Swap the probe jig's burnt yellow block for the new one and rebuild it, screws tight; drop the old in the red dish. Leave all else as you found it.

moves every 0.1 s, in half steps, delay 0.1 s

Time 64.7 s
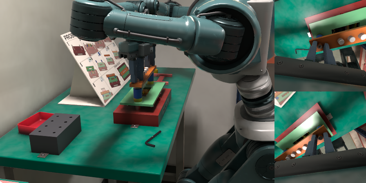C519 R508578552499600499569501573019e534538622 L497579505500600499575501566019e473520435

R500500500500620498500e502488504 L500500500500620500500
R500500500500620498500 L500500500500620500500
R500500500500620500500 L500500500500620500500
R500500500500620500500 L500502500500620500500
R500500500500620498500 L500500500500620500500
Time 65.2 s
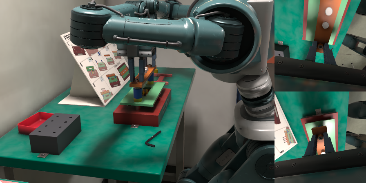C519 R508578552499600499596501471019e534536622 L497579505500600499592500462019e472525435

R502500500500620498500 L500500500500620500500e500506502
R500500500500620500500e502490502 L500500500500620500500
R500500500500620500500 L500500500500620500500
R500500500500620498500 L500500500500620500500
R500500500500620498500e502486502 L500500500500620500500
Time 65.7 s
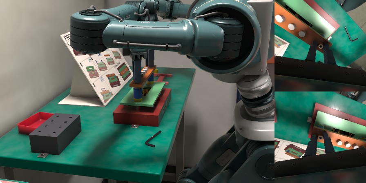C519 R508578552499600500517500401019e534534622 L497579505500600499507499400019e472528435

R500500500500620500500 L500500500500620500500
R500500500500620500500 L500500498500620500500
R500500500500620500500 L500502500500620500500
R500500500500620500500 L500500500500620500500
R500500500500612500480 L500500500500612500480
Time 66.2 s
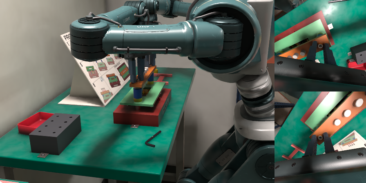C519 R508578552499600500419499441019e534532622 L497579505500600499414500450019e471532435

R500500500500570500500 L500500500500570500500
R500500500500526500500 L500500500500526500500
R500500500
R500500500500492500500 L500500500500492502500
R500500500500450500500e502496502 L500500500500450502500
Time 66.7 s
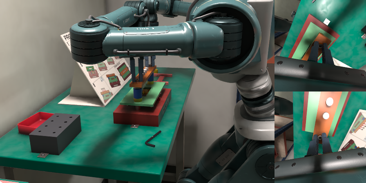C519 R508578552499600500402499478012e534531622 L497579505500600499401500488012e471533436

R500500500500406500500 L500500500500406500500e502486502
R500500500500384500500 L500500500500384500500
R500500500500380500500 L500500500500380500500
R500500500500380500500 L500500500500380500500
R500500500500380500500e502504504 L500500500500380500500e500486498
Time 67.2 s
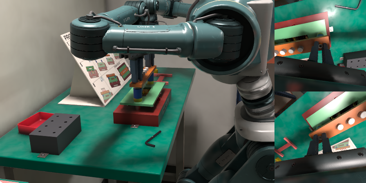C519 R508578552499600500455499410012e534532622 L497579504499600499447499415012e472531435

R500500500500380502500 L500500502500380500500
R500500500498380502500 L500500502500382500500
R500500502500382500500 L500500502500382500500e502482502
R500500502500382500500 L500500504500380500500
R500500502500380500500 L500500504502380500500
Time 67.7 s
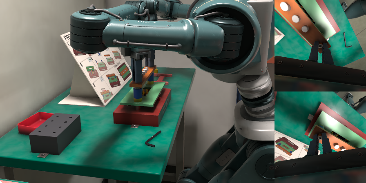C519 R508578551499600499560500420012e534534622 L497579504500600498552499414012e472527435

R500500502500380500500 L500500504502380500500
R500500502500380502500e500502500 L500500504502380500500
R500500502500380502500 L500500504502380500500e504482502
R500500502500378502500 L498500504502380500500
R500500502500380502500 L498500506502380502500
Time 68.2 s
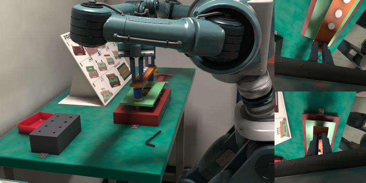C519 R508578551499600499598501518012e534536622 L498579504500600498600500508012e472524435

R500500502500380502500 L498500504500380502500
R500500502500380502500 L498500504500380502500e504478504
R498500502500380502500 L496500504502380502500
R498500502500380502500 L496500504502380502500
R498500502500380502500e500500498 L496498504500380502500
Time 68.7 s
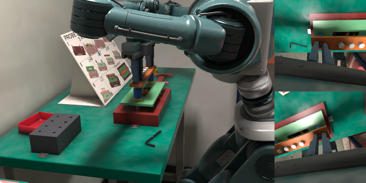C519 R508578552499600499527501596012e533539621 L498579504500600498537501593012e473519435

R498500502500380502500 L496498504500380502500
R498500500500382502500 L496498504500380502500
R498500500500390502500 L496498502502388502500e508478501
R498500500500430500500 L496498502502430502500
R498500500500472500500 L496500502500474500500
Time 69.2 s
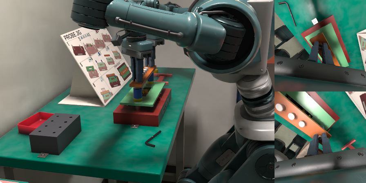C519 R508578552499600500431500573012e533540621 L498579504500600498439501579012e474514435

hold
hold
L500500500500500500500
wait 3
R498500500500502500510 L498500500500500500510
R498500500500502500508 L500500500500500500508
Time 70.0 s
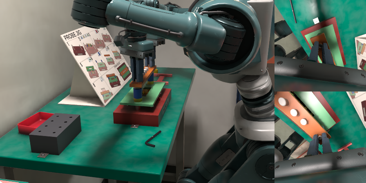C519 R508578552499600500427500568012e533541621 L498579504500600498434501576011e475513435

R500500500
L500500500
R500500500500502500500 L500500500500504500500
R500500500500540500500 L498500500500540500500
R500500500500586500500 L498500500500588502500
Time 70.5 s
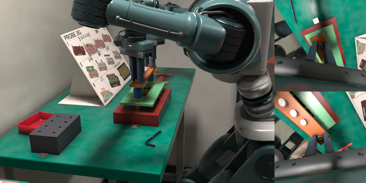C519 R508578552499600500428500569020e533540621 L498579504500600498435501576019e475514435

R502500500500612500500 L498500500500612500500
R502500500500620500500 L500500500500618500500
R500500500500620500500 L500500500500620500500
R500500500500620500500e502488502 L500500500500622500500e496516498
R500500500500620500500 L500500500500620500500
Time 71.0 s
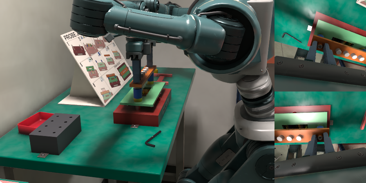C519 R508578552499600500516501599020e533540621 L497579504500600499526502597019e473519435

R500500500500620498500 L500500500500618500500
R500500500500620498500 L500502500500618500500
R500500500500620500500 L500500500500620500500
R500500500500620500500e502488502 L500500500500620500500e498512498
R500502500500620500500 L500500500500620500500
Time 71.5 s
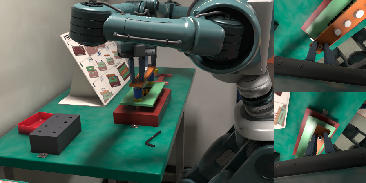C519 R508578552499600500596501530020e533538621 L497579504500600499598501520019e472523435

R500500500500620500500 L500500500500620500500
R500500500498620498500 L500500500500620500500
R500500500498620498500 L502500500500620500500
R500502500500620498500e500488502 L500502500500620500500e500506502
R500500500500618500500 L500502500500620500500
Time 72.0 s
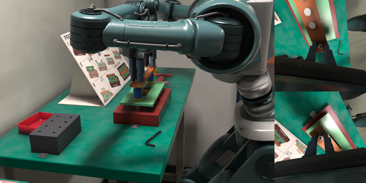C519 R508578552499600499569500428020e534536622 L498579504500600499562499421019e472527435

R500500500500620500500 L500500500500620500500
R500500500500620498500 L500500500500620500500
R500500500500620498500 L500500500500620500500
R500500500500620500500 L500500500500620502500
R500500500500620500500e502486500 L500500500500620500500
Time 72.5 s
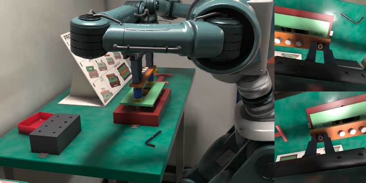C519 R508578552499600500466499406020e534534622 L497579504500600499457499410019e472530435

R500500500500620500500 L500500500498620500500
R500500500500616500480 L500500500500616500480
R500500500500580500500 L500500500500580500500
R500500500498534500500 L500500500500532500500
L500500500500506500500
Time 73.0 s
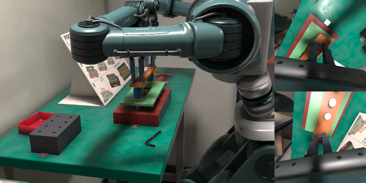C519 R508578552499600500403499477012e535531622 L497579504500600499401500487012e471534436

R500500500500496500500 L500500500500498500500
R500500500500460500500 L500500500500460500500e500492496
R500500500500414500500 L500500500500412500500
R500500500500386500500 L500500500500386500500
R500500500500380500500 L500500500500382500500e502484500
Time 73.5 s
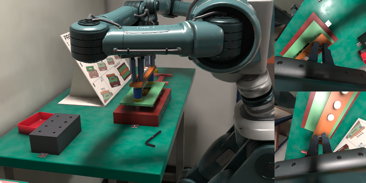C519 R508578552499600499413499451012e535532622 L497579504500600499408500460012e471532435

R500500500500380502500e500504500 L500500500500382500500
R500500500500380502500 L500500500500380500500
R500500500500380502500 L500500500500380500500
R500500500500380502500 L500500500500380500500
R500500500500380502500 L500500502500380500500
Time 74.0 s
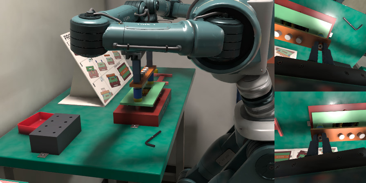C519 R508578552499600499504499400012e534534622 L497579504500600499494499400012e472529435

R500500500500380500500 L500500502500380500500e502482500
R500500500502380500500e496502500 L500500502500380500500
R500500500500380502500 L500500502500380500500
R500500500500380502500 L500500502500380500500
R500500502500380502500 L500500502500380500500
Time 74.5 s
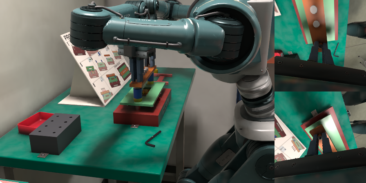C519 R508578551499600499591500459012e534536622 L497579504500600498587499450012e472525435

R500500502500380502500 L500500502502380500500
R500500502500380502500e500502500 L500500502502380500500e504482498
R500500500500380502500 L500500502500380500500
R500500500500380502500 L498500502500380500500
R500500500500380502500 L498500502500380500500
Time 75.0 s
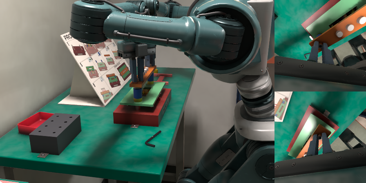C519 R508578551499600499577501564012e533538621 L498579504500600499583501555012e473521434

R500500500500380502500 L498500502500380502500e504478502
R498500500500380502500 L498500502500380502500
R498500500500380500500 L498500502502380500500
R498500500500380500500e500500500 L498500502502380500500
R500500500498384502500 L498500502500384500500
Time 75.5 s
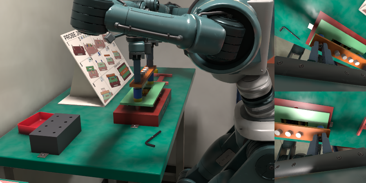C519 R508578552499600500477500597012e533540621 L498579504500600499487501599012e474517434

R500500500498420502500 L498500502500420500500
R500500500500466500500 L498500502500466502500
hold
hold
R500500500500502500510 L498500502500502500510
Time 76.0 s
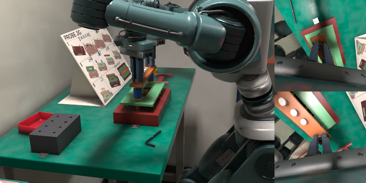C519 R508578552499600500427500569012e533541621 L498579504500600498434501575012e474514435

R500500500500500500508 L498500502500502500508
R500500500500500500500 L500500500
hold
R500500500500504500500 L500500500502504500500
R500500500500540500500 L500500500500540500500
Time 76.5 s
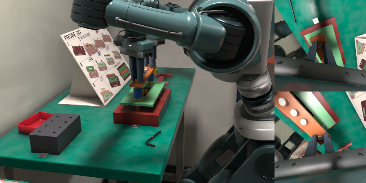C519 R508578552499600499428500569020e533541621 L498579504500600498435501576020e474514435

R500500500500586500500 L500500500500586500500
R500500500500612498500 L500500500500612500500e498512498
R500500500500620498500 L500500498500618500500
R500500500500620500500e502490504 L500500500500620500500
R500500500500620500500 L500500500500620500500
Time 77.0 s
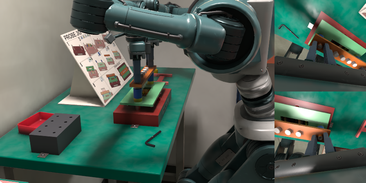C519 R508578552499600499494500600020e533540621 L497579504500600499504501600020e474517434

R500500500500620500500 L500502500500620502500
R498500500500620500500 L500500500500620502500
R500500500500620498500e502492504 L500500500498620500500
R500500500500620498500 L500500500500620500500
R500500500500620500500 L500502500500620500500e498512500
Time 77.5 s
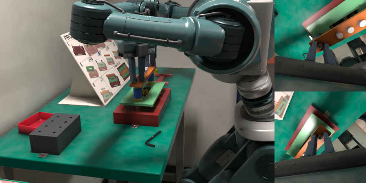C519 R508578552499600499587501550020e533538622 L497579504499600499591501541020e473522435

R500500500500620500500 L500500500500620500500
R500500500500620500500 L500500500500620500500
R500502500500620498500e500492502 L500502500500618500500
R500500498498620498500 L500502500500620500500
R500500500500620500500 L500500500498620500500
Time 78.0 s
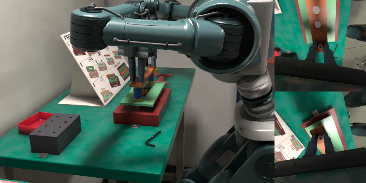C519 R508578552499600500583501445020e534536622 L497579504500600499578500437020e472526435

R500500500500620500500 L500500500498620500500
R500500500500618500500e502488504 L500500500500620500500e500506502
R500500500500620498500 L500500500500620500500
R500500500500620498500 L500500498500618500500
R500500500500620500500 L500500500500620500500
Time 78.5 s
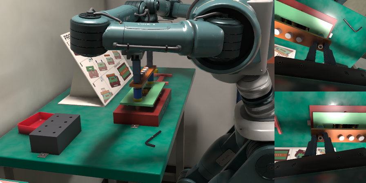C519 R508578552499600500488500401020e534534622 L497579504500600499478499402020e472529435

R500500500500620500500 L500500500500620500500
R500500500498620500500e504486500 L502500500500620500500
R500502500498616500480 L500502500500616500480
R500500500500580500500 L500502500500580500500
R500500500500534498500 L500500500500534500500
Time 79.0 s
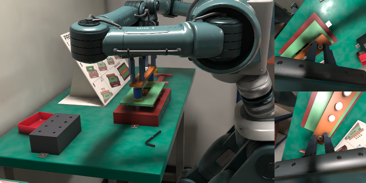C519 R508578552499600499406498466018e535531622 L498579504500600499403500475020e471533435

hold
R500500500500496500500 L500500500500496500500
R500500500500460500500 L500498500500458500500
R500500500500414500500 L500498500500412500500e502484502
R500500500500386502500 L500498500500388500500
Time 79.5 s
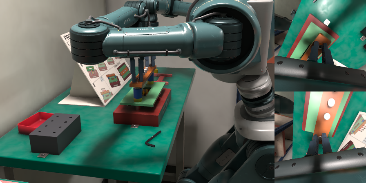C519 R508578552499600499405499469012e535531622 L497579504500600499402500478012e471534435

R500500500500380502500e500502500 L500498500500382500500
R500500500500380502500 L500498500500380500500
R500500500500380502500 L500498500500380500500
R500500500500380502500 L500498500500380500500
R500500500500380500500 L500498500500380500500
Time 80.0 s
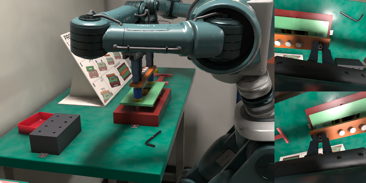C519 R508578552499600500482499402012e534533622 L497579504500600499473499404012e472530435

R500500500500380500500 L500498502500380500500e502480502
R500500500500380502500 L500498502500380500500
R500500500500380502500 L500498502500380500500
R500500500500380500500e500500502 L500498502500382500500
R500500500500380500500 L500498502502382500500
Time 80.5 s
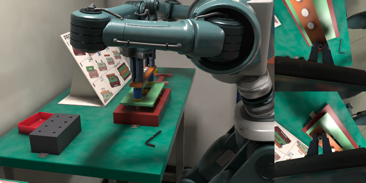C519 R508578552499600500580501440012e534536622 L497579504500600498574499433012e472526435

R500500500500380502500 L500498502502380500500
R500498500500382502500 L500498502500380500500e502484500
R500498500500380502500 L500498502500378500500
R500498500500380502500 L500498502502380500500
R500498500500380502500 L500498502502380500500e506476500
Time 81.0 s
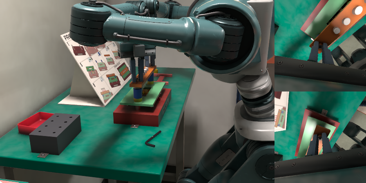C519 R508578552499600500589501545012e533538621 L498579504500600498593501536012e472523435

R500498500500380502500 L500498502500380500500
R500498500500380502500 L500498502500380500500
R500498500500380500500e500500500 L500498502500380500500
R500498500500380500500 L500498502500380500500
R500498500498380500500 L500498502500380502500
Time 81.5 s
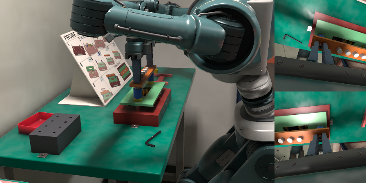C519 R508578552499600500489500599012e533540621 L498579504500600498498502600012e474516435

R500498500500382500500 L500498502500384502500
R500498500500420502500 L500498502502420500500
R500500500498466500500 L500498502502466500500
hold
R500500500500500500500
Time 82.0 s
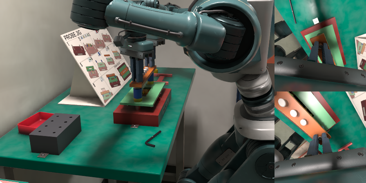C519 R508578552499600500427500569012e533541621 L498579504500600499435501576012e474514435

R500500500500502500510 L500498502500502500510
R500500500500502500508 L500498502500502500508
hold
hold
R500500500500502500500 L500500498500504500500
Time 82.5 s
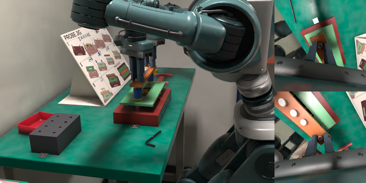C519 R508578552499600500428500569020e533541621 L498579505500600499435501576020e474514435

R500500500500538500500 L500500498500540500500
R500500500500586500500 L500500500500586500500
R500500500500614500500e502486504 L500502500500612500500
R500500500500620500500 L500502500500618500500e498516498
R502498500500620498500 L500500500500620500500
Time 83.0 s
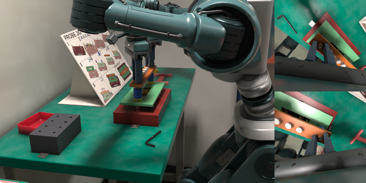C519 R508578552499600500472500596020e533540621 L498579504500600499482501598020e474517435

R500500500500620498500 L500498500500620500500
R500500502500620500500 L500500500500620500500
R500500500500620500500 L500500500500620500500
R500500500500618500500 L500502500500618500500
R500500500500620500500 L500502500500620500500e498510500
